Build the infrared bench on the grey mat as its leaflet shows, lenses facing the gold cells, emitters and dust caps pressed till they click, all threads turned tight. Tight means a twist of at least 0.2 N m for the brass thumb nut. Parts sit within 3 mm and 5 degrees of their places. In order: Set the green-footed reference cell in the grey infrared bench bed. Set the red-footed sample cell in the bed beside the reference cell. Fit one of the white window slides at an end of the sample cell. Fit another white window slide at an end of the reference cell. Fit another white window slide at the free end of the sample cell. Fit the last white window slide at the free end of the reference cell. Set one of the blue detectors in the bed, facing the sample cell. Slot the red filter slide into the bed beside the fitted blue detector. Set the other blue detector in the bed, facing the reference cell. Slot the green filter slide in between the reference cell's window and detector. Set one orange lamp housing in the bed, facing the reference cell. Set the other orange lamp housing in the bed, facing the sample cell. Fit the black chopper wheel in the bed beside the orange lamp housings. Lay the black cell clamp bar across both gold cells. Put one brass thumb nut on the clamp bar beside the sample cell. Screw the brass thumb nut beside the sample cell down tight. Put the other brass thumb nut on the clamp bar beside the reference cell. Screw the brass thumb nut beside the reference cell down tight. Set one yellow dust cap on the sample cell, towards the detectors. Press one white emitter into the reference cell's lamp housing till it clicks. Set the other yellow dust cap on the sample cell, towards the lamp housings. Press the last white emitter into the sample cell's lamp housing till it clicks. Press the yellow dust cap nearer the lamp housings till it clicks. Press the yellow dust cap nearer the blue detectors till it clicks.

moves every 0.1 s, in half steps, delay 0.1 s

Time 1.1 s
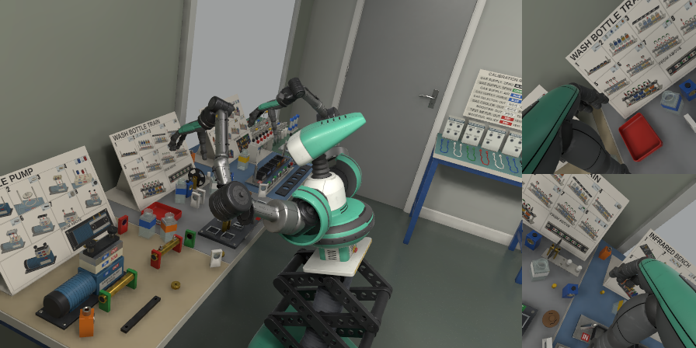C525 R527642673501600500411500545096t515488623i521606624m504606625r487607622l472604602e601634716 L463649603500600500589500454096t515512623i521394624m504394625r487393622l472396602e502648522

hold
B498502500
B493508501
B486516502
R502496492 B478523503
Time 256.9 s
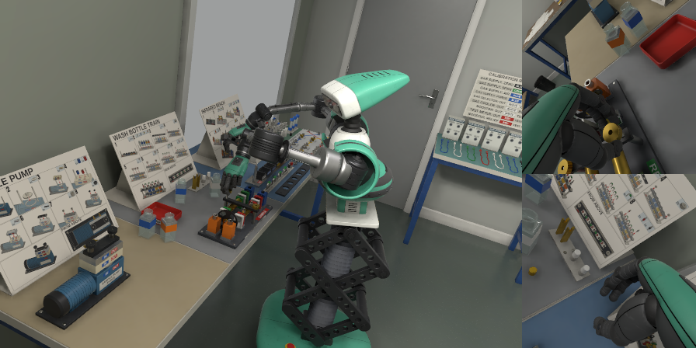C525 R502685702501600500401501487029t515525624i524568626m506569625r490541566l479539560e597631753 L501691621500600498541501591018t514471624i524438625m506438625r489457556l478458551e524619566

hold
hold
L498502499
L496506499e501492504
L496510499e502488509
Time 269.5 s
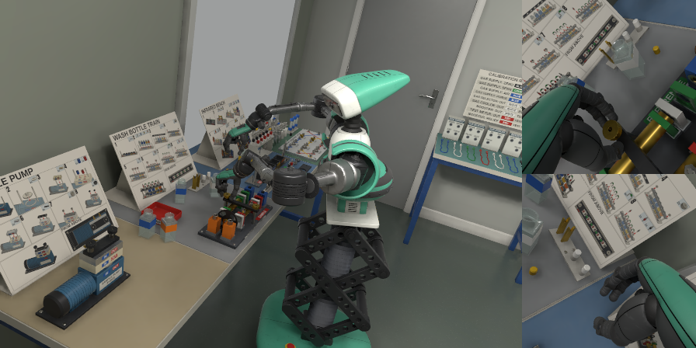C525 R502684702501600500401501487029t515525624i524568626m506569625r490541566l479539560e597630753 L501695620501600500584499446026t515473624i524432626m506432626r490460565l479461559e538631526

L499500504500386500500m501500500e441510585
L499498502500384500500
L499498502498384499500i500501500m500501500r500500501e449516606
L501500502498402499500t500496500i500505500m500506500e463510593
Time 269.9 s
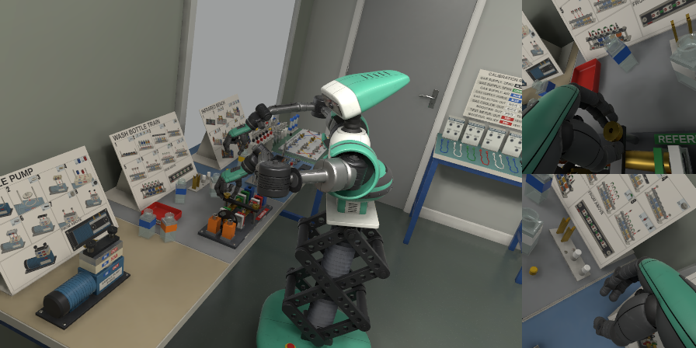C525 R502685702501600500401501487029t515525624i524568626m506569625r490541566l479539560e597631753 L501695621500600502597500525026t515473624i524433625m507432626r490460565l479461559e527634544

L503500503498426499500
L502500501498470499500t500496500i500504500e491498531
L502500501498520499500t501494499i499504499m500504498
L502500499498566499500t503483495i498509497m499510496r500500497l500500498
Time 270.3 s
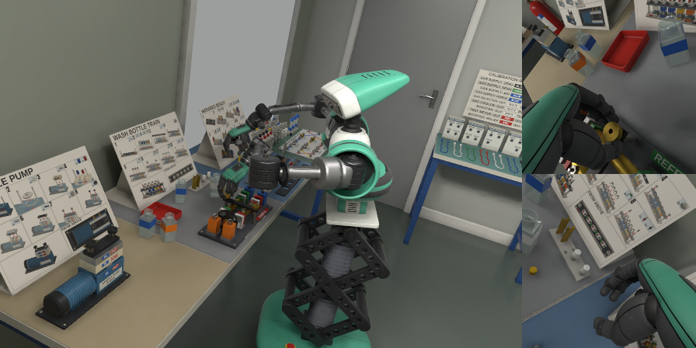C525 R502685702501600500401501487029t515525624i524568626m506569625r490541566l479539560e597631753 L501695621499600501580500560020t514471624i524436626m507436626r490460566l479461559e525633551

L501500498500598500500t503476491i498513495m499513494e533480418
L501500498500612500500t502479492i498512496m499511495r500500497l501500497
L501498498500614500500t502480493m500509496r500500497e555486400
L501498498501612498500t501481493r500500497l501499498
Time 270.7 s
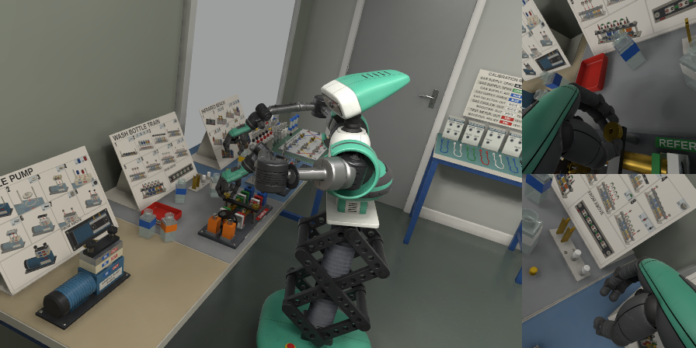C525 R502684702501600500401501487029t515525624i524568626m506569625r490541566l479539560e597630753 L501696621500600500600500495017t516469624i524436625m506438625r490460563l479461556e533630532

L501500496501608498500t501482494r500500497l500500498
L501498496502600501500r500500497l500500498e542490450
L503498497502588501500l500500498
L501498498502580499500t500483494r500499497l500499498
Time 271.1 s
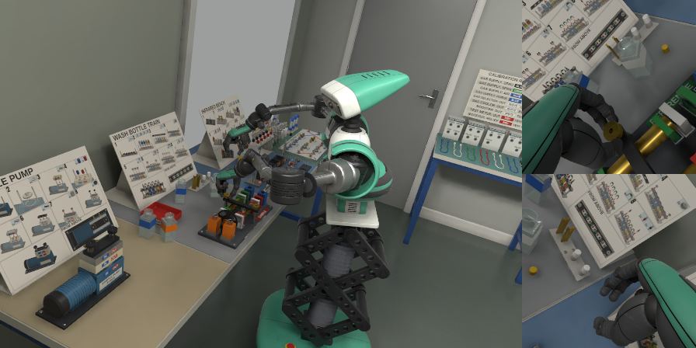C525 R502684702501600500401501487029t515525624i524568626m506569625r490541566l479539560e597630753 L501695620500600500569500427018t516469624i523435626m506437625r490460559l479461554e542628522

L501498498501576498500i499512496l500499498
L501498498501576498500
L501498498501576498500r499499499l500499499e485532514
L501498498501584498500
